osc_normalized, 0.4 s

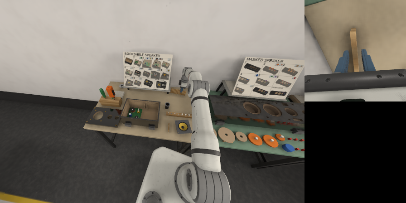R 792 155 65, 1 0 -100, -100 -9 -1, 28. Base. Head 20 51. Camera -5 177 806, 58 22 -78, 35 -94 0

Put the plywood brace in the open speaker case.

[0.002, -0.004, -0.031, 0.000, 0.000, 0.000, 0.49, 0.000, 0.000, 0.000, 0.000, 0.000]
